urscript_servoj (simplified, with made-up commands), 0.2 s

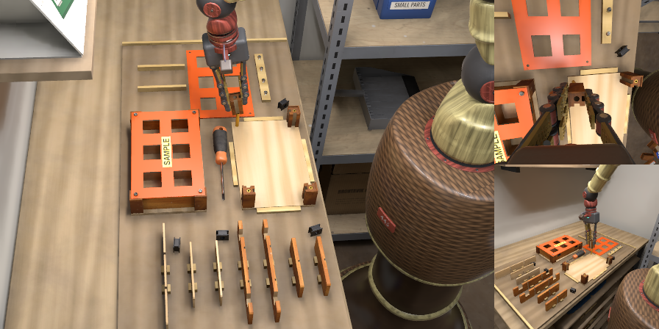R joints 44 16 33 90 -5 50 73, 394 -369 115, -16 7 -98, -91 38 17, 26. Torso joints 298. Base. Camera 978 623 1208, -35 -55 -75, -87 48 5
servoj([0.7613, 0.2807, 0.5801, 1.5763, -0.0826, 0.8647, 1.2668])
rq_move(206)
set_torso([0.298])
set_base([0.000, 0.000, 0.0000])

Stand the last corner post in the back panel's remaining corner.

servoj([0.7624, 0.2880, 0.5851, 1.5743, -0.0841, 0.8549, 1.2661])
rq_move(227)
